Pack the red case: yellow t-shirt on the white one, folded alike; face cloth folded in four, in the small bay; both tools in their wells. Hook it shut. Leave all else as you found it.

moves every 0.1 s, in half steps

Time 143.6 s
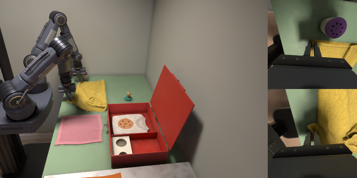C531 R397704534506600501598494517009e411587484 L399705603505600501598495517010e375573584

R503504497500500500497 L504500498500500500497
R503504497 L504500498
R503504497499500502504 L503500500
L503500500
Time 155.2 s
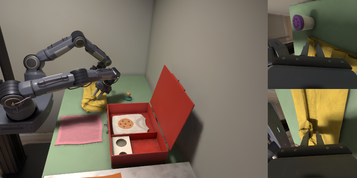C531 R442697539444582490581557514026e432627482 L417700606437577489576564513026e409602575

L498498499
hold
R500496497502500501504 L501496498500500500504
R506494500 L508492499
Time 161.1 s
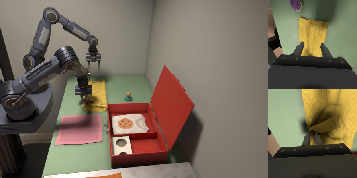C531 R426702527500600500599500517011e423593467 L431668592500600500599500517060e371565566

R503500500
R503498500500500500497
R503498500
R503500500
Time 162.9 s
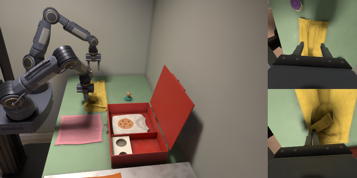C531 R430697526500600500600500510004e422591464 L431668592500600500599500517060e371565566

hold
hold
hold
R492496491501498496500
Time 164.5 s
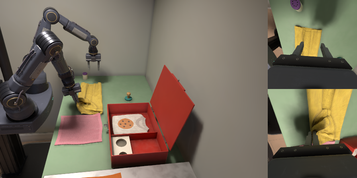C531 R416693514525597507593474525004e407575461 L431668592500600500599500517060e371565566

hold
hold
hold
hold
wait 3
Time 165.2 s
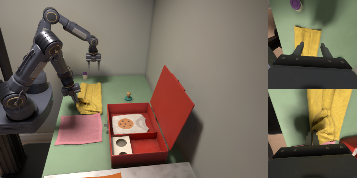C531 R416693514525597507593474525004e407575461 L431668592500600500599500517060e371565566

R503514500498502509500
R507530501496506517500
R510536501495506522500
R510534501495506522510
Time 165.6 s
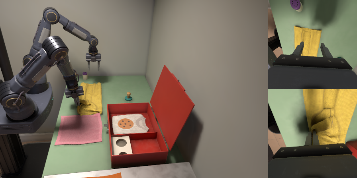C531 R418698514514599503596485522004e413580461 L431668592500600500599500517060e371565566

R506520500497504513506
hold
hold
hold
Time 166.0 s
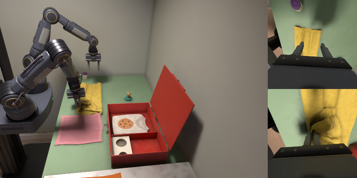C531 R419701514509600501597491521009e416584461 L431668592500600500599500517060e371565566

hold
R498498499500500500511
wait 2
R498500499
R498500499501500498510
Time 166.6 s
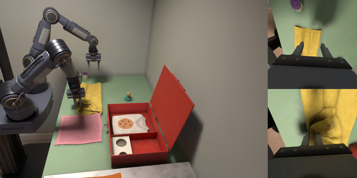C531 R419701514508600501597491521020e416584461 L431668592500600500599500517060e371565566

hold
R498492499500500500510
R498458499499500504500
R502422501499502507525e488480450
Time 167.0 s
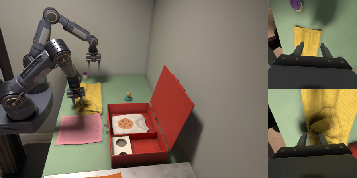C531 R419697514508600501598492521040e415582459 L431668592500600500599500517060e371565566

R522412511498502509500
R544422522498504509536
R555424528499504507500
R553428527499504507500 L498498499
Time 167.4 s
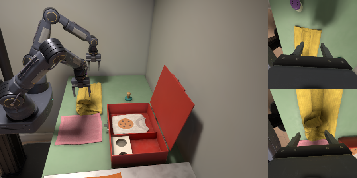C531 R425682517502600500598498518087e414580452 L431668592500600500599500517060e372565566

R531454516
hold
hold
R498500499
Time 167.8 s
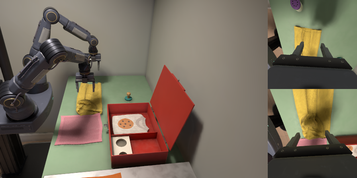C531 R431674520500600500599500517090e414581452 L431668592500600500599500517060e371565566

R498500499500502500495
R499504502500514500500
R498508506501528498491
R496508507501534498500
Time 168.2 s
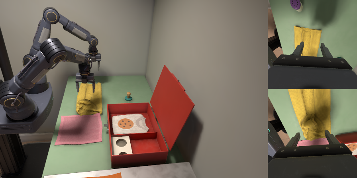C531 R431675521500600500600500504087e414580453 L431668592500600500599500517060e371565566

R498508506500536500486
R498508506500536500500
R498508506500534500496
R498508506500534500500
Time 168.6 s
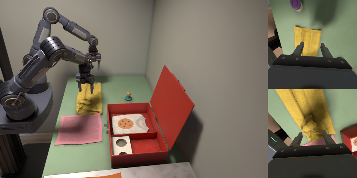C531 R431677522500600500598500480072e413580456 L431668592500600500599500517060e371565566

R498508506500534500495
R498508506500534500500
R496508507500534500495
R498508506500534500500
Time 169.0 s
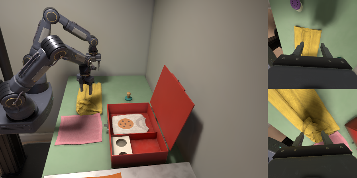C531 R430679524500600500588500453062e412579460 L431668592500600500599500517060e371565566

R498508506501534498495
R498508506501534498500e501504511
R496508505500534500496
R498510506500536500500
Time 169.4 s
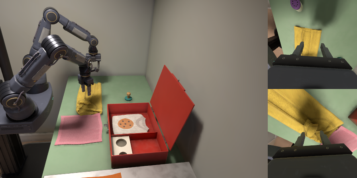C531 R430681526500600500575500434053e412580462 L431668592500600500599500517060e371565566

R496510507500536500495
R496508507500534500500
R498508506500534500495
R498508506500534500500
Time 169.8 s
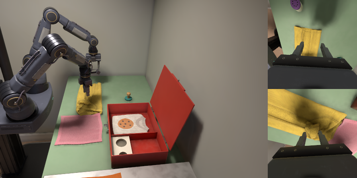C531 R430684528500600500552500415043e411579466 L431668592500600500599500517060e371565566

R498508506500534500496
R498508506501534498500
R498508506501534498495
R498508506500534500500
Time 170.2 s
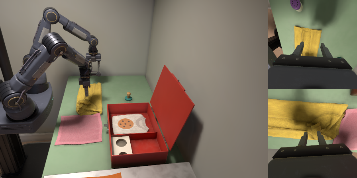C531 R430686529500600500529500404034e409579470 L431668592500600500599500517060e371565566

R498508506500532500500
R497504503500520500500
hold
hold
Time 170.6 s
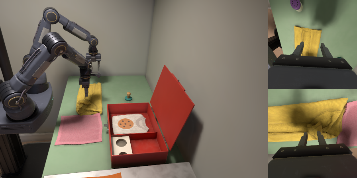C531 R429687530500600500517500401034e409579472 L431668592500600500599500517060e371565566

R500512494
R500524494
R501532493
R500530494
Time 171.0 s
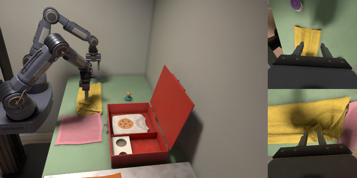C531 R430692529500600500517500401034e410581473 L431668592500600500599500517060e371565566

R500530494
R500530494
R501530493
R501526493500500500495
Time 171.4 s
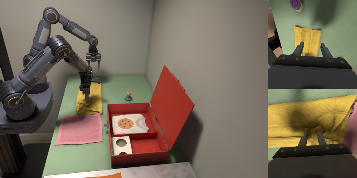C531 R430699528500600500517500401034e412584476 L431668592500600500599500517060e371565566

R498516493
R498506493500500500491
R500498494
R500498494501500498494
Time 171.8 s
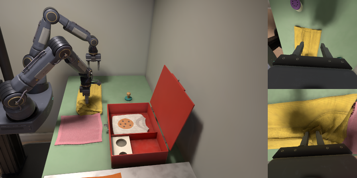C531 R430700527500600500517500401020e413585476 L431668592500600500599500517060e371565566

R500498494
R500498494500500500495
R501498493
R499498492500500500496
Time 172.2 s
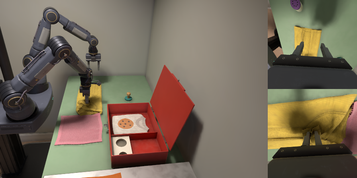C531 R430700526500600500517500401011e413584475 L431668592500600500599500517060e371565566

hold
R498500493500500500497
R501500493
R501500493
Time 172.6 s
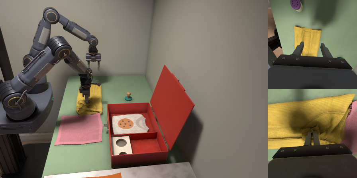C531 R431700525500600500517500401006e413584474 L431668592500600500599500517060e371565566

hold
hold
R498498499500500500495
hold
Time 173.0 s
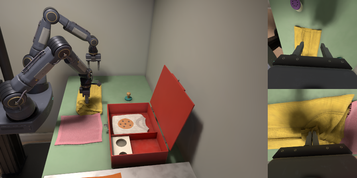C531 R431700525500600500517500401003e413584474 L431668592500600500599500517060e371565566

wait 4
R497498497
R494488495e502496488
R491478492
R492472491
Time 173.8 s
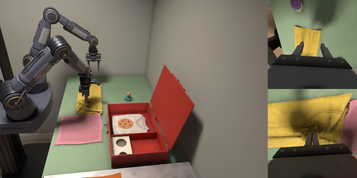C531 R430699524500600500517500401003e413583472 L431668592500600500599500517060e371565566

R491472492
R489474491
R489476491
R494484495
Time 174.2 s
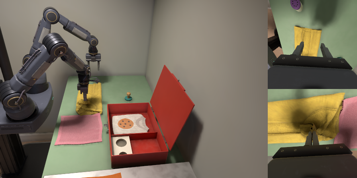C531 R428692522500600500517500401003e410579469 L431668592500600500599500517060e371565566

hold
R498498499
hold
R500496497
R497486492500496500500
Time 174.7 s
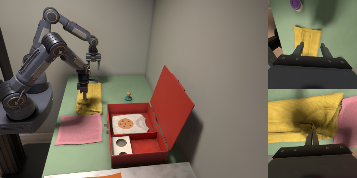C531 R428692522500600500517500401003e410579468 L431668592500600500599500517060e371565566

R492474485500494500500
R489470482500492500500
R489468482500492500500
R489468482500492500500
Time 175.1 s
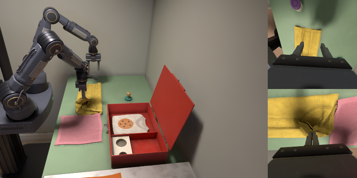C531 R426687519500600500522500402003e407575463 L431668592500600500599500517060e371565566

R490468481500492500500
R494466482500490500500
R499466483500490500500
R500466484500490500500
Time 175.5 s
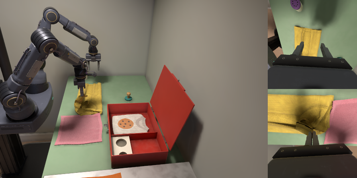C531 R425679515500600500529500404003e403572458 L431668592500600500599500517060e371565566

R502466486500488500500
R501480490
hold
hold
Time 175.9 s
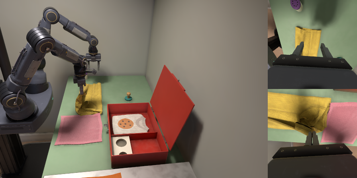C531 R426674513500600500534500406003e401570454 L431668592500600500599500517060e371565566

hold
hold
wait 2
R497486503
R498474506
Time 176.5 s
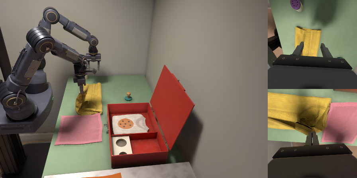C531 R426673514500600500534500406003e401570454 L431668592500600500599500517060e371565566

R496470507
R498472506
R498472506
R498474506
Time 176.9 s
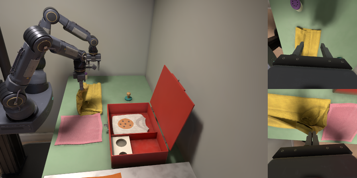C531 R425667516500600500534500406003e399569453 L431668592500600500599500517060e371565566

R497484503
hold
hold
hold
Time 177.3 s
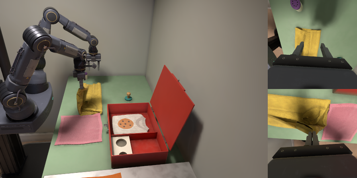C531 R425665516500600500534500406003e398568453 L431668592500600500599500517060e371565566

hold
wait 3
R498498499502484501500
R501500498502468501500
R504500498503464503500
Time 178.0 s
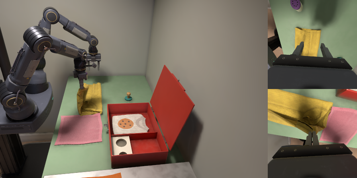C531 R426666516499600501548501412003e399569452 L431668592500600500599500517060e371565566

R503500497503464503500
R501500498503464503500
R501502498502464501500
R501502498502464501500
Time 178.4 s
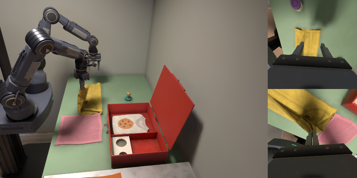C531 R426666516497600502569503428003e402570451 L431668592500600500599500517060e371565566

R501500498503464503500
R501500498503464503500
R503500497503464503500e519514490
R503500497503464503500
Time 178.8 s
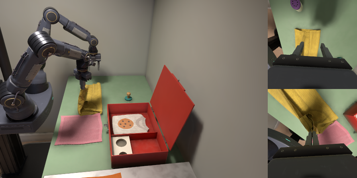C531 R427666516494600503586507449003e405573449 L431668592500600500599500517060e371565566

R503500497502464501500
R501500498502464501500
R501500498502466501500
R500500497502480501500
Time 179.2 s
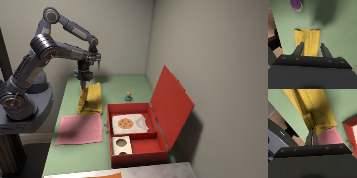C531 R428667515492600502596508473003e408575447 L431668592500600500599500517060e371565566

hold
R497500500500498500500
hold
hold
R498498499
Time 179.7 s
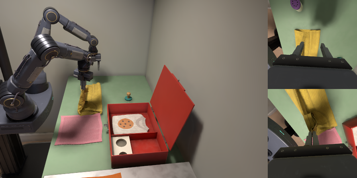C531 R428667516492600502596508474003e408575447 L431668592500600500599500517060e371565566

R495504496
R488518492
R483530489
R480534486
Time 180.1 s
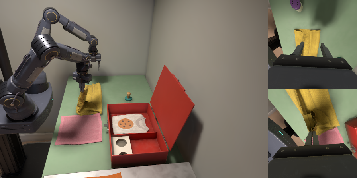C531 R426671514492600502596508474003e408575447 L431668592500600500599500517060e371565566

R479534487
R481534489
R492532491502502504500
R511532496502508510500
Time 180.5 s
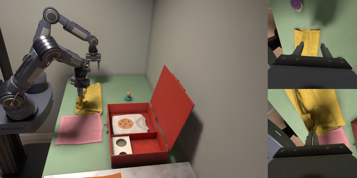C531 R423679512490599503596511473003e410576448 L431668592500600500599500517060e371565566

R527532502504512514500
R533530504505510515500
R531530503507510514500
R527526502505510512500
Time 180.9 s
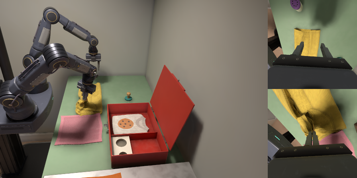C531 R430686513479598508591522466003e418584448 L431668592500600500599500517060e371565566

R523524504504510511500
R523526504505510510500
R523526504507510511500
R525524505507508511500
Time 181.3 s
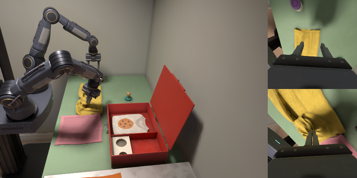C531 R436692514472595513586531460003e424591447 L431668592500600500599500517060e371565566

R522524505505508510500
R517524504503510508500
R516524503502510504500
R515524505503510503500
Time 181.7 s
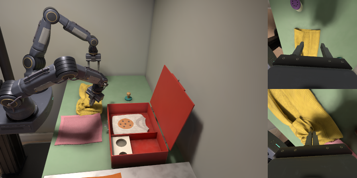C531 R440697515468593517582536455003e428598447 L431668592500600500599500517060e371565566

R512518505503508503500
R504508501
hold
hold
hold
